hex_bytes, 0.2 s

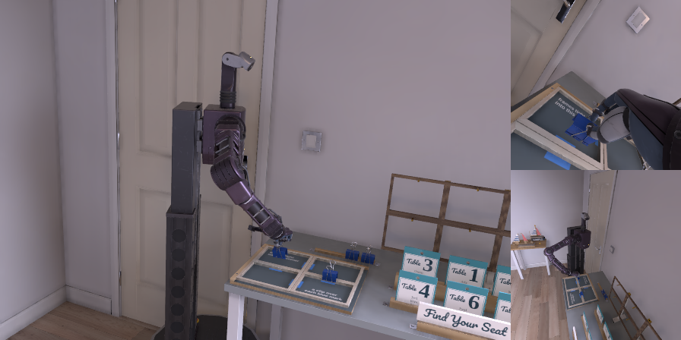R 136 732 1641, 10 95 30, 44 -31 84, 0, tips 15 35 102, 16 52 103, 5 37 53, -8 36 47, -19 35 43. Base. Camera 838, 2 26 97, 100 -6 0

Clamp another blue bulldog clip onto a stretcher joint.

7EA71189A8008817E1FFF800800800800800800800800800800800800800800800800800800
